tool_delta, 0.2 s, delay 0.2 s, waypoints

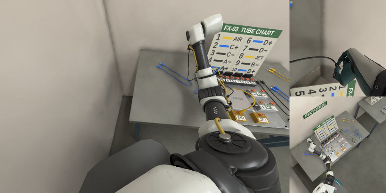R 371 307 643, 65 67 35, -47 0 88, 2, tips 19 34 107, 19 57 108, 6 45 62, -10 43 56, -22 42 51. Base. Head -27 48. Camera 487, 6 84 55, 100 -7 0

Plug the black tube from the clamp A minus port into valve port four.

R501503499499499500499t501508497i501492495m500500500r500500500l501499501 B493495479 E501500
